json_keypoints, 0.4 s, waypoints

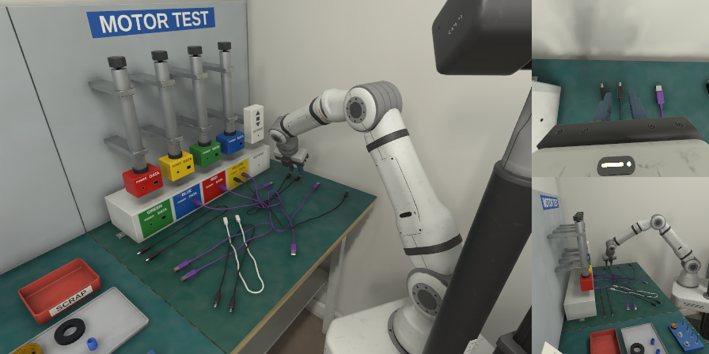R 705 59 53, 33 -38 -86, -77 -64 0, 30. Base. Camera -269 484 616, 83 -26 -49, -30 -95 0
{"arm": {"points": [666.0, 105.1, 156.6, 724.1, 75.0, 53.0, 686.0, 43.1, 52.8]}, "base": [0.0, 0.0, 0.000]}

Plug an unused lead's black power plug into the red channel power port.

{"arm": {"points": [677.3, 101.0, 122.7, 730.7, 65.2, 19.0, 695.2, 39.6, 18.8]}, "base": [0.2, 0.0, 0.000]}
